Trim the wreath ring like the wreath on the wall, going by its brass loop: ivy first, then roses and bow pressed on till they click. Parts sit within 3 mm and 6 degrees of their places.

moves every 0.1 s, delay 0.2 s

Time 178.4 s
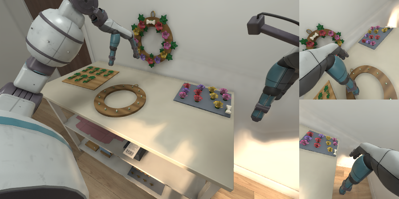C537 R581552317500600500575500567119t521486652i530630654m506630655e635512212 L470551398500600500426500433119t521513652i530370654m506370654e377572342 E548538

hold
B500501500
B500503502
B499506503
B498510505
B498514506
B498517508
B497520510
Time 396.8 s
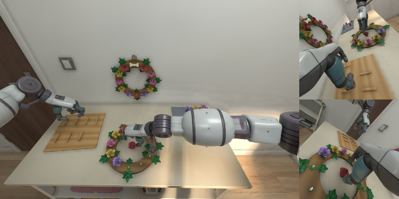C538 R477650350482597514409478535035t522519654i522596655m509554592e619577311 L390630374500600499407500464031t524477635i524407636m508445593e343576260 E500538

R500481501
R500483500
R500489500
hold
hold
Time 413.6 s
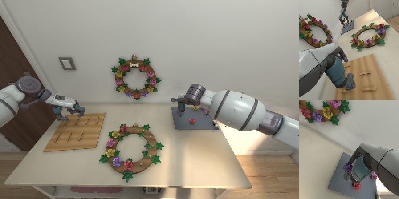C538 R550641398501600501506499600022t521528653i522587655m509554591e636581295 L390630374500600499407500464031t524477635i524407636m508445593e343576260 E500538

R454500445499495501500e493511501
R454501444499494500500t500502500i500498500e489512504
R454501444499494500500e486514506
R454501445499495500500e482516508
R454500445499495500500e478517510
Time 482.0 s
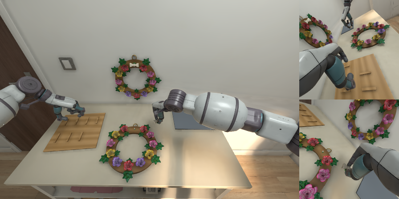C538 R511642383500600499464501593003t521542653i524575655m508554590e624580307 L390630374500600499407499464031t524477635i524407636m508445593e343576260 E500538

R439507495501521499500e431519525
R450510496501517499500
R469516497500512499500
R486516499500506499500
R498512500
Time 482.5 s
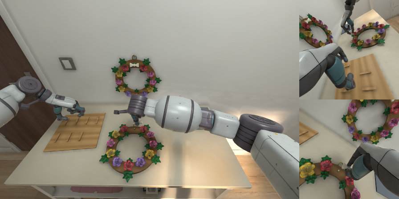C538 R481644380500600499500501600003t521542653i524575655m508554590e592590320 L391630374500600499407499464031t524477635i524407636m508445593e344576260 E500538

hold
hold
hold
R499500500
hold
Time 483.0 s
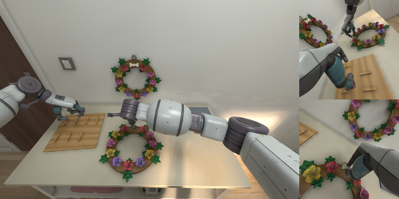C538 R477648380501600499506501600003t521542653i524575655m508554590e586593320 L390630374500600500407500464031t524477635i524407636m508445593e343576260 E500538

hold
R500505501500501501500
R500510501
R500512501
R500509501
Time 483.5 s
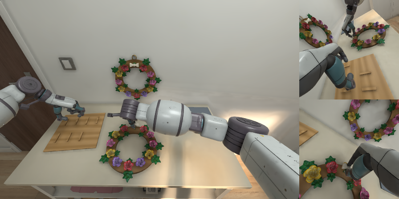C538 R477649380501600499506501600003t521542653i524575655m508554590e586593320 L390630374500600500407500464031t524477635i524407636m508445593e343576260 E500538

R500506500
hold
hold
hold
hold
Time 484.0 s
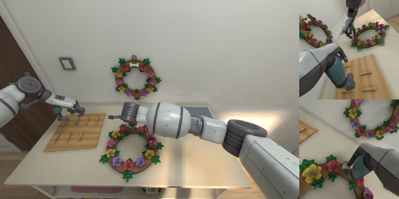C538 R477653380500600499506501600003t521542653i524575655m508554590e585595319 L390630374500600500407500464031t524477635i524407636m508445593e343576260 E500538

hold
hold
R501500500
Re501497501
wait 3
R500502501
R500503501
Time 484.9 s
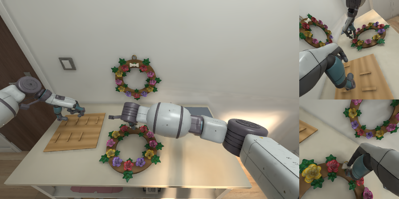C538 R477653380500600499506501600003t521542653i524575655m508554590e586595319 L391630374500600499407500464031t524477635i524407636m508445593e343576260 E500538

R500504500
R499503500
R499503500
R500503500
hold
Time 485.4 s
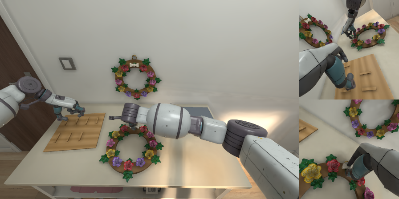C538 R477654380500600499506501600003t521542653i524575655m508554590e586595319 L391630374500600499407500464031t524477635i524407636m508445593e343576260 E500538

R500501500
hold
hold
hold
Rt500501500
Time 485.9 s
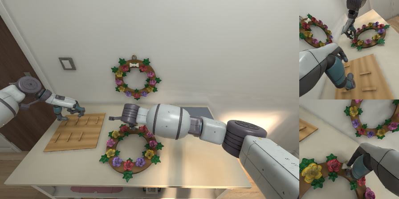C538 R477655380500600499506501600003t521541653i524575655m508554590e585596319 L390630374500600500407500464031t524477635i524407636m508445593e343576260 E500538

Rt500501500i500500501
Rt500499500i500501500
hold
Rt500498500i500502499
Rt500498500
Rt500495500i499506500
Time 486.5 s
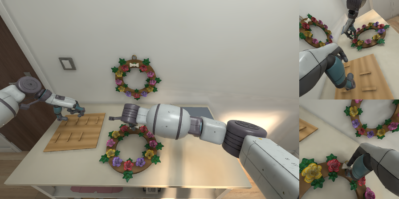C538 R477655380500600499506501600004t521540653i524575656m508554590e585596318 L390630374500600500407500464031t524477635i524407636m508445593e343576260 E500538

Rt500494500i499507500m500500501
Ri499505500m500500502
hold
hold
Rm500500501
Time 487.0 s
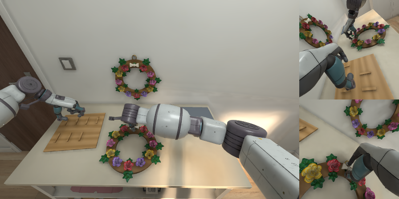C538 R477655380500600499506501600014t521534653i523582655m508554591e585596318 L390630374500600500407500464031t524477635i524407636m508445593e343576260 E500538

R500497500
R500491500
R500486500
R500485499
R500489499
hold
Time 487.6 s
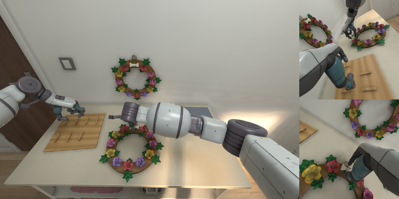C538 R477652380500600499506501600015t521534653i523583655m509554593e586595319 L391630374500600500407500464031t524477635i524407636m508445593e343576260 E500538

hold
hold
Rt501504500i501496500
Rt501505500i501494500
Ri501494500
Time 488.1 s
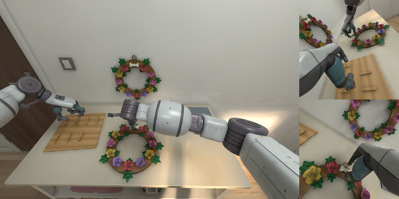C538 R477649380500600499506501600015t521534653i523583655m509554593e586594319 L391630374500600499407500464031t524477635i524407636m508445593e343576260 E500538

Rt500504500i500494500
Rt500504500i501494500
Rt500504500i501494500
Rt500504500i501494500
Rt499504500i500494500
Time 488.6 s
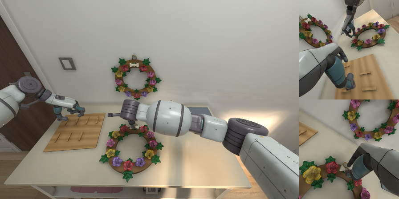C538 R477649380500600499506501600003t522541653i524573655m509554593e586594319 L391630374500600500407500464031t524477635i524407636m508445593e343576260 E500538

Rt499504500i500494500
Rt500505500
R500504500t500505500e500499501
R501511501501500500500t500505500e500502499
R501517501t500502499i500498499e499505498
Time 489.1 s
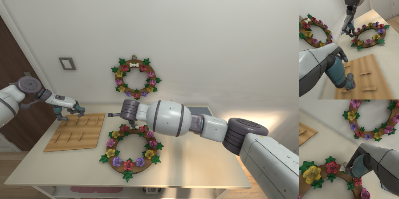C538 R477649380500600499506501600000t521547653i525565655m509554593e586594319 L391630374500600500407500464031t524477635i524407636m508445593e343576260 E500538

R501518500t500503499m500500498
R501517499t500505499
Rt502517495i502488496m500500497
R501511500t502517494i502487495m500500496
R501501500t501510497i501494498m500500496
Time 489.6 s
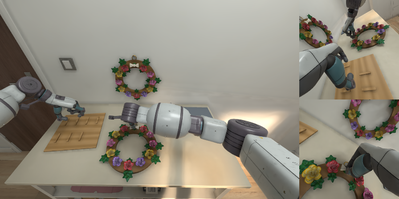C537 R476653381500600501506499600000t521547654i525563654m509554591e585595320 L390630375500600500407500464031t524477635i524407636m508445593e343576261 E500538

R499491500499497499500t501510497i501493498
R496482499500490499500t505535484i507466482m500500497e506486505
R485479496500484500500t502512496i502492497m500500497e502483507
R469486492500482500500i501493498m500500498e490488508
R462497491500482500500t504523491i504480491e483496507
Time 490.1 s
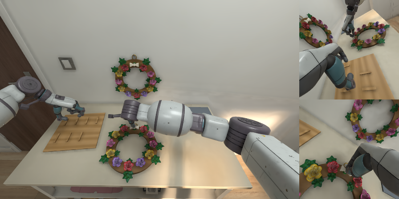C538 R476648380501600500498500600000t520549653i526561654m509555586e587593319 L391630374500600499407500464031t524477635i524407636m508445593e343576260 E500538

R467503494500481500500t505533485i506468483m500500498e488497505
R481508497500485500500m500500497
R493511498i506469484m500500496
R500515499i506470484
R501517499t505525489i505477489m500500497
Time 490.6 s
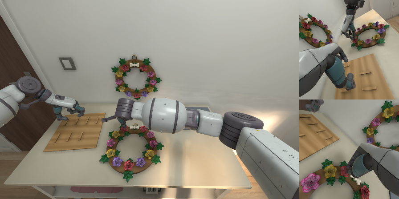C538 R462648377502600500469500595000t519550652i525562654m509555582e582589323 L391630374500600499407500464031t524477635i524407636m508445593e344576260 E500538

R501519500t506531485i506470484m500501497
R502520500499500500500
R502514500m500501499
R502504500e502499501
R498497497t507532486i506469484e500496502
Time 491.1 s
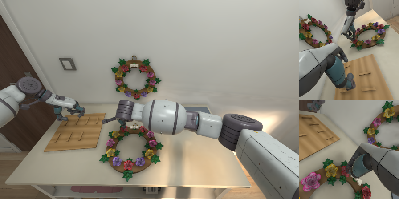C537 R461649378500600501469499595000t519550652i525562654m509556578e581591323 L390630375500600500407500464031t524477635i524407636m508445593e343576261 E500538

R493493492e495496503
R484491484e489499503
R476494476m500500501e482503503
R475499475e480505501
R480503482
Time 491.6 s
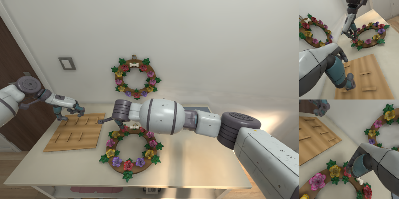C538 R457646372500600500469500595000t519551652i526562654m509556578e580589323 L390630374500600499407500464031t524477635i524407636m508445593e343576260 E500538

R490507492
R496512496
R500514499t506528487i505472486m500501498
R501516500t505521491i504479490m500501497
R501518500t504514494i503487494m500501497
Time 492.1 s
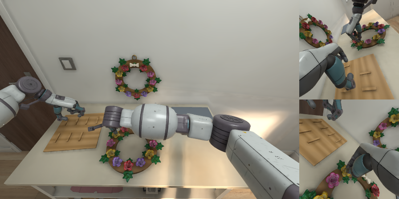C538 R450648366501600500469500595000t519551652i526562654m509556579e573593323 L391630374500600500407500464031t524477635i524407636m508445593e343576260 E500538

Rt504515494i503486494
R501513499t506527488i506474488m500499501
R500503499t505532486i504471485m500499502e501498502
R500496495e501495503
R499493489m500500502e500496502
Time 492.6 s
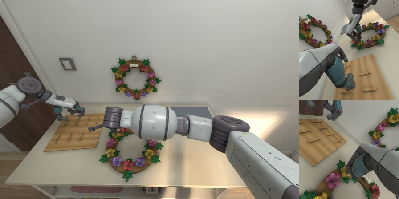C537 R450649367500600501469499595000t518550652i526562654m509556576e573594323 L390630375500600500407500464031t524477635i524407636m508445593e343576261 E500538

R495491478i506470485e497500500
R491494467t508531487e494504499
R490499466e492506498
R492503475t508529488i505472486
R495504487t506511497i502489496m500499502
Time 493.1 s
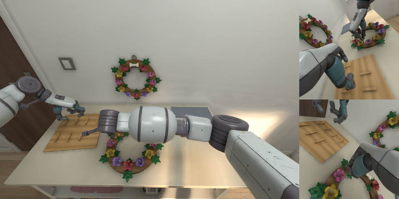C538 R448645356500600500469500595000t517551652i526562654m509556579e572593323 L390630374500600500407500464031t524477635i524407636m508445593e343576260 E500538

Rt506510497i502490496m500499504
R500501499t505508497i501493497m500500502
Ri501492497m500501497
Rt504514494i502486494m500500497
R500502500t503507497i501493497m500501497
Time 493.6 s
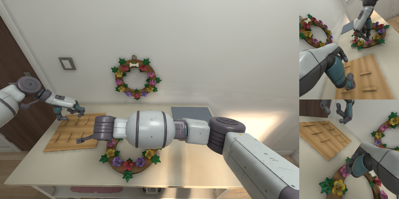C538 R446647351500600500469500595000t518550652i526563655m509555581e570595322 L390630374500600500407500464031t524477635i524407636m508445593e343576260 E500538

R500506500t503499500i500501500m500501497
R500512500499500500500m500500501
R500516500t502500500m500499504
R501518500m500498506
R501519499t502501499m500499505
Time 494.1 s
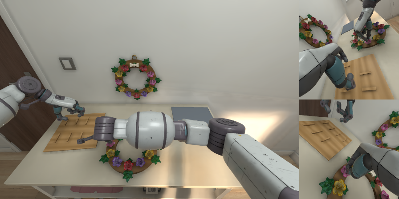C538 R446648352500600500469500595000t519548652i527563654m509556578e570596322 L390630375500600500407500464031t524477635i524407636m508445593e343576260 E500538

R501517498i500502501
R501508498m500500502e500500501
R502499497i500503501e500496503
R503495492m500500501e501496502
R504493484e503498500
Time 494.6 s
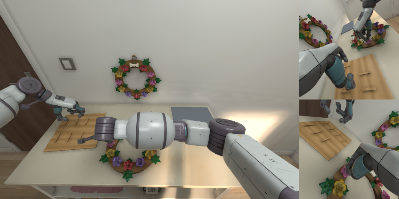C537 R446648352500600500469500595000t519547652i527563654m509555584e570596322 L390630374500600499407500464031t524477635i524407636m508445593e343576260 E500538

R507493472t502513496i502488495m500500501e505502497
R508497464t504524490i505476489m500500499e507506495
R507501469t501492501i499504501m500500508
R505505480t501494502i500506502
R502509492i501506502
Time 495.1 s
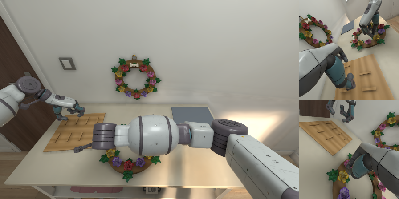C538 R449646340500600500469500595000t518551650i525563654m509555585e573597321 L390630374500600500407500464031t524477635i524407636m508445593e343576260 E500538

R501513497t501498501i501503501m500500502
R500515500t501501500i500499500
R500517499t501502500
R501517498i499501500
R501515498
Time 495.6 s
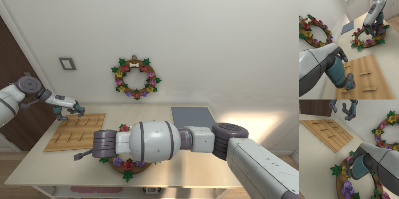C538 R450649337500600500469500595000t520545652i526566655m509554593e574600319 L390630375500600500407500464031t524477635i524407636m508445593e343576261 E500538

R501507498t501502500e500499501
R502498498t502503500e500495504
R506494494
R512492488t501502501
R520493479t500502501i499498500
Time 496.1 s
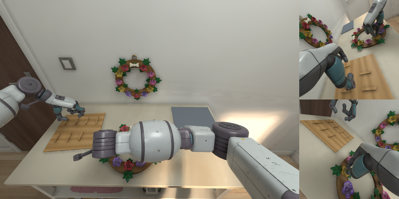C538 R450648336500600500469500595000t521548652i525568656m509554593e574599319 L391630374500600499407500464031t524477635i524407636m508445593e344576260 E500538

R525496473t500503501
R522501477t502511496i502486495m500500498e519501493
R514505485t503518493i504479492m500499496
R506509494t503523491i505476490
R502514497t503526488i505473487m500500496
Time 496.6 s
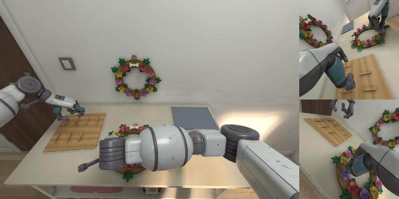C538 R460646326500600500469500595000t521551653i525565655m509554592e582600317 L390630375500600500407500464031t524477635i524407636m508445593e343576260 E500538

R500515500t502519492i503480492m500500496
R500517500t503520492m500500496
R500518500t505531485i507468484m500500496
R500517501t505532485m500500496
R500508501m500500496e500500501
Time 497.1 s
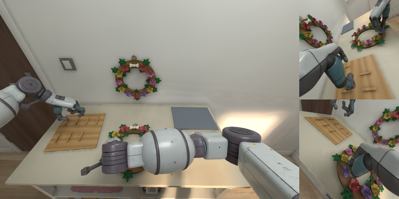C537 R460649326499600500469500595000t520551652i525564655m509554585e583602317 L390630375500600500407500464031t524477635i524407636m508445593e343576261 E500538

R502499500m500500496e501496503
R507495498t505532485i506467483m500501497
R516492496t505532486
R528493492m500502499
R535496489i506467483e535494491
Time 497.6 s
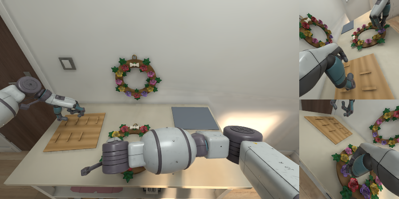C538 R463647324500600499469501595000t520552652i525564655m509555579e585600316 L391630374500600499407500464031t524477635i524407636m508445593e344576260 E500538

R531501491
R520503495
R508504498t506531486i506468484
Rt505530485i506469484
Rt504524489i505475488m500501497
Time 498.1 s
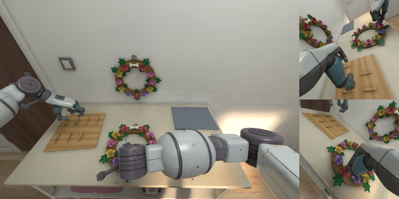C538 R475646321500600499469501595000t520552653i525564655m509556579e598599312 L390630374500600500407500464031t524477635i524407636m508445593e343576260 E500538

Rt503517492i504481492
Rt502510495i503489496m500501497
R501504500t500502498i498497499m500501497
R501510499t502494501i493505501m500499501
R501515498t503495501m500498505
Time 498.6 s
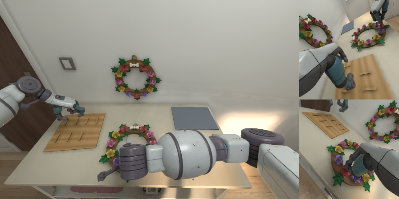C538 R476646321500600499469501595000t518556650i532560654m509557575e598599312 L390630374500600500407500464031t524477635i524407636m508445593e343576260 E500538

R501517498m500498507
R501520498i500503501m500499506e501505496
Rt505504499i500498499m500499505e501505497
R502514498t507517495i503485494
R502505498t509528488i505473486m501500500
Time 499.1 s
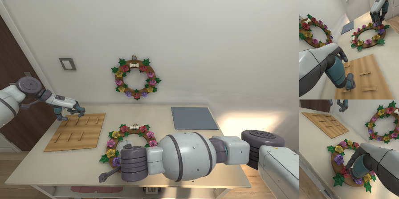C537 R475649322499600501469499595000t515551650i527562654m509555582e599600312 L390630375500600500407500464031t524477635i524407636m508445593e343576261 E500538

R504498498t508529488i502472485m500501497
R510493503i499478488
R522490506t511520491i504481489m500500497e523486497
R533494507500499500500m500500497e535483490
R535499508e537485487
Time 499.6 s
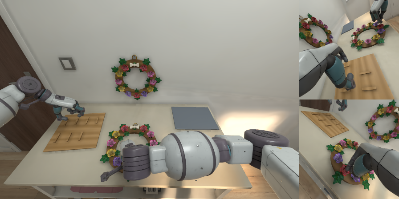C538 R479646321500600499469501595000t513561647i527553650m509556582e601599310 L391630374500600500407500464031t524477635i524407636m508445593e344576260 E500538

R526502506t512520492i504481490m500500498
R514508503t512521492
R504511501t511518493i504484492m500500497
R500514500t509511496i503490496m500501497
R500516500t507493503i500509503m500501497
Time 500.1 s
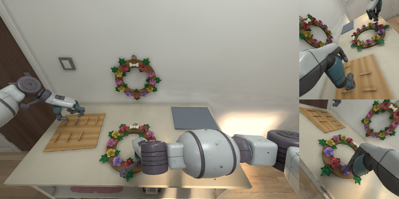C538 R491647324500600499468501595000t513562648i527552650m509556579e615593306 L390630374500600500407500464031t524477635i524407636m508445593e343576260 E500538

R501516501t507492504i501509504m500499500
R501516501t507490504i502510503m500498505
R501511501t508502501i502496499m500497507
R501501501t510514495i504484493m500498505e500497502
R503494504t510520491i504478488m500500501e503492502
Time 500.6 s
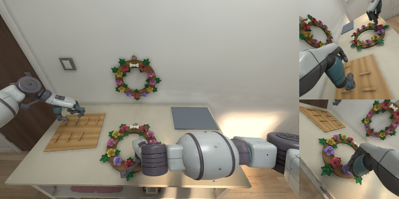C537 R491649325500600500468500595000t512562647i528555651m509556579e615595306 L390630375500600500407500464031t524477635i524407636m508445593e343576261 E500538

R508491509t509506499i502493497
R516491515t509505499i502496498m500500501
R525496522
R526499524t507502500i497501500m500499502
R519502519t507502501i497500500m500499502e518488492
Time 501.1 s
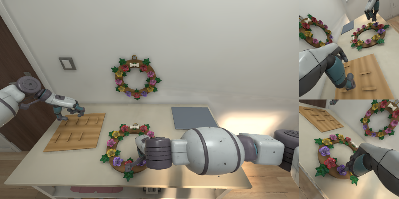C538 R495646328501600499468501595000t515562648i530551650m509556582e619591304 L391630374500600500407500464031t524477635i524407636m508445593e343576260 E500538

R509506510t510521491i502481489m500500501
R503510504t507497502i499504502m500501497
R501515500t507490504i499513504m500500499
R500516500i500513505m500498504
R501516500t509508498i502494498m500498506
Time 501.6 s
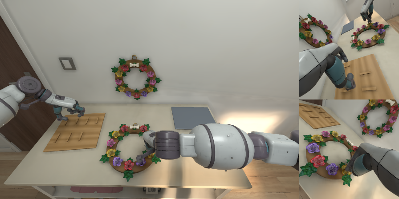C538 R502648335500600499468501595000t512561648i527553651m509556581e626588301 L391630374500600500407500464031t524477635i524407636m508445593e343576260 E500538

R500517500t510519492i504483491m500499503
R500512500t511523490i504480489m500501498
R500501501t508498502i498505502m500500499
R501494506t509500502i500504502m500499501e501493503
R503491512t509499502i500505502
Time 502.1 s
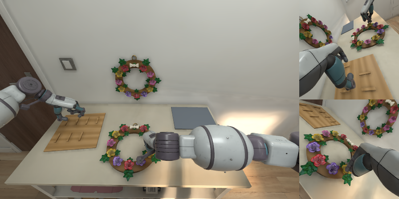C537 R502649335500600500468500595000t513563647i528549649m508556583e626589301 L390630375500600500407500464031t524477635i524407636m508445593e343576261 E500538

R506491521t509495503i498509503m500499502
R509495531t509491505i497513505m500499504
R510499533t512523490i503481489m500499503e504490502
R508502526t512524489i505480489m500500498e503492501
R504504514t509510496i502494498m500500497
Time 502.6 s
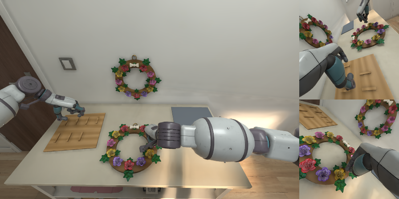C537 R505646345501600499468501595000t512560649i527552651m508554586e627585301 L390630375500600500407500464031t524477635i524407636m508445593e343576261 E500538

R501502506t508504499i501501500m500500497
Rt506488505i498516505m500500497
Ri497516505m500499500
Rt505493504i499511503m500499502
Rt505494503
